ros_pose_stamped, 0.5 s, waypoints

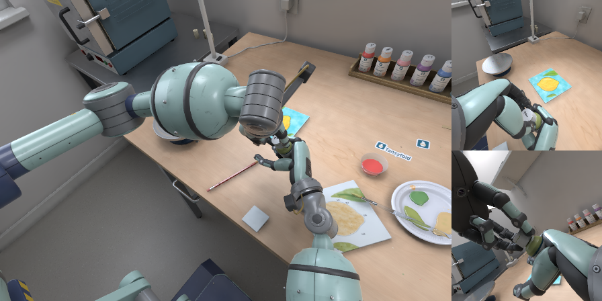R 594 54 871, 4 97 -24, 94 4 35, 12, tips 15 8 124, 20 35 73, 6 34 72, -9 30 67. L 578 10 929, 30 -31 -90, -15 -95 28, 17, tips 17 -29 124, 25 -62 125, 7 -62 125, -10 -43 56. Camera 296 -185 1354, 36 51 -78, 65 -74 -18
right_pose: {position: {x: 0.5936, y: 0.0536, z: 0.8708}, orientation: {x: -0.460, y: -0.637, z: -0.517, w: 0.339}}
right_gripper: {position: 0.0116}
right_thumb: {thumb_x: 0.0147, thumb_y: 0.0075, thumb_z: 0.1244}
right_index: {index_x: 0.0196, index_y: 0.0345, index_z: 0.0727}
right_middle: {middle_x: 0.0059, middle_y: 0.0339, middle_z: 0.0720}
right_ring: {ring_x: -0.0089, ring_y: 0.0305, ring_z: 0.0671}
left_pose: {position: {x: 0.5775, y: 0.0099, z: 0.9289}, orientation: {x: 0.974, y: -0.051, z: 0.162, w: 0.152}}
left_gripper: {position: 0.0174}
left_thumb: {thumb_x: 0.0166, thumb_y: -0.0293, thumb_z: 0.1240}
left_index: {index_x: 0.0248, index_y: -0.0617, index_z: 0.1255}
left_middle: {middle_x: 0.0066, middle_y: -0.0617, middle_z: 0.1249}
left_ring: {ring_x: -0.0099, ring_y: -0.0427, ring_z: 0.0556}

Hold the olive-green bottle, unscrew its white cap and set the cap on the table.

right_pose: {position: {x: 0.5935, y: 0.0537, z: 0.8704}, orientation: {x: -0.460, y: -0.637, z: -0.519, w: 0.336}}
right_gripper: {position: 0.0143}
right_thumb: {thumb_x: 0.0146, thumb_y: 0.0074, thumb_z: 0.1244}
right_index: {index_x: 0.0197, index_y: 0.0367, index_z: 0.0669}
right_middle: {middle_x: 0.0067, middle_y: 0.0364, middle_z: 0.0677}
right_ring: {ring_x: -0.0095, ring_y: 0.0342, ring_z: 0.0613}
left_pose: {position: {x: 0.5764, y: 0.0113, z: 0.9321}, orientation: {x: 0.974, y: -0.050, z: 0.156, w: 0.154}}
left_gripper: {position: 0.0026}
left_thumb: {thumb_x: 0.0205, thumb_y: -0.0572, thumb_z: 0.1140}
left_index: {index_x: 0.0207, index_y: -0.0466, index_z: 0.1204}
left_middle: {middle_x: 0.0056, middle_y: -0.0496, middle_z: 0.1198}
left_ring: {ring_x: -0.0098, ring_y: -0.0419, ring_z: 0.0561}
